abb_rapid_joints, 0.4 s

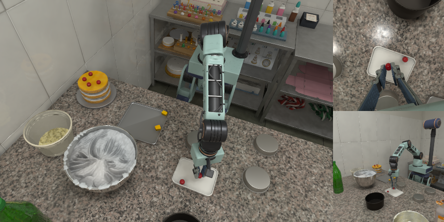R joints -4 55 17 60 -15 67 -15, 660 133 945, 0 0 -100, 56 -83 0, 17. Torso joints 382. Base. Camera 1096 137 1784, -61 -22 -76, -37 93 3
MoveAbsJ [-3.7,55.3,17.0,60.4,-15.4,66.5,-14.6], vmax, fine, tool0;
g_MoveTo 17.1;
Set_torso [382.4];
Set_base [0.0,0.0,0.0];

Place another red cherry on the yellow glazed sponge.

MoveAbsJ [6.8,45.3,18.4,77.4,-15.0,59.9,-17.0], vmax, fine, tool0;
g_MoveTo 16.0;
Set_base [0.0,0.1,0.0];
